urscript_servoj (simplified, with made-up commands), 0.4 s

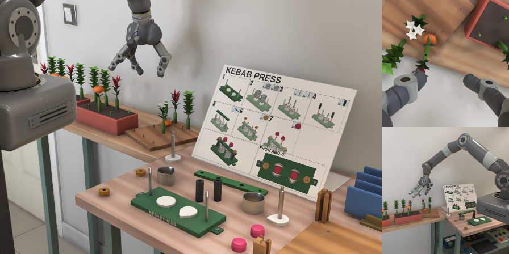R joints -1 50 15 77 -32 47 -84, 780 123 219, 26 2 -97, -8 100 0, 51, tips 0 -39 176, 30 124 157, 0 36 178, -30 124 157. Torso joints 934. Camera -544 -671 583, 85 41 -34, 44 -90 1
servoj([-0.0172, 0.8696, 0.2590, 1.3424, -0.5539, 0.8253, -1.4716])
rq_move(170)
set_thumb([0.000, -0.039, 0.176])
set_index([0.030, 0.124, 0.157])
set_middle([0.000, 0.036, 0.178])
set_ring([-0.030, 0.124, 0.157])
set_torso([0.934])

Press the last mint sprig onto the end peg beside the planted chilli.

servoj([0.1573, 0.9357, 0.3160, 1.2797, -0.5471, 0.8287, -1.7155])
set_index([0.030, 0.124, 0.158])
set_middle([0.000, 0.035, 0.178])
set_ring([-0.030, 0.124, 0.158])
